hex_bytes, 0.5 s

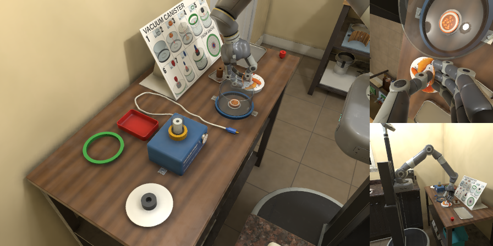R 237 725 931, 36 93 -9, -91 37 20, 0, tips 0 -8 174, 30 12 178, 0 15 178, -30 12 178. Base. Camera 776, 0 73 68, 100 0 0

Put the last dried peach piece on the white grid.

800800800800800800EDF80060E8648007FF80680086785D8007E2804800800800
